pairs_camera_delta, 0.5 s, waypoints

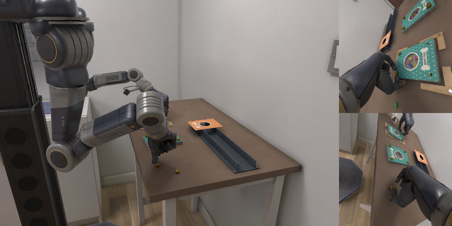R -35 147 736, 2 94 34, 20 -34 92, 10, tips 18 29 107, 18 65 108, 7 44 74, -10 40 66, -21 39 59. L -34 16 1129, 27 86 43, -73 -11 67, 9, tips 19 -29 107, 20 -61 109, 6 -45 63, -10 -43 56, -22 -42 51. Base. Camera 416, -1 -94 -34

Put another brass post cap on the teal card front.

R: position x=+1 y=+0 z=+0 rotation rx=+0.5 ry=+0.3 rz=+0.2 grip=+1 thumb thumb_x=+0 thumb_y=+0 thumb_z=-1 index index_x=+0 index_y=+0 index_z=+0 middle middle_x=+0 middle_y=+0 middle_z=+0 ring ring_x=+0 ring_y=+0 ring_z=-1 little little_x=+0 little_y=+0 little_z=+0 | L: position x=+5 y=-4 z=-7 rotation rx=-2.4 ry=-1.6 rz=+5.7 grip=-2 thumb thumb_x=-1 thumb_y=-3 thumb_z=-1 index index_x=-1 index_y=-2 index_z=-1 middle middle_x=+0 middle_y=+1 middle_z=+11 ring ring_x=+0 ring_y=+2 ring_z=+8 little little_x=+1 little_y=+3 little_z=+8 | base forward=+1 left=+0 turn_left=+0.0
